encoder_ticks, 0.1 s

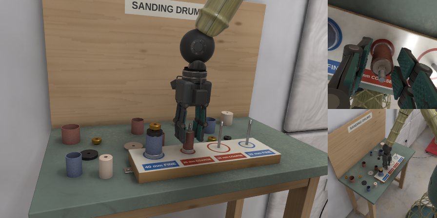R joints 143 19 10 126 -50 -27 67, 591 -237 943, 0 0 -100, -40 -92 0, 40. Torso joints 673. Camera 198 245 1180, 69 -67 -27, -68 -73 5
3671,2260,2157,3477,1477,1741,2811,40,673

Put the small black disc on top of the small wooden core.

3709,2283,2166,3479,1496,1697,2789,40,671
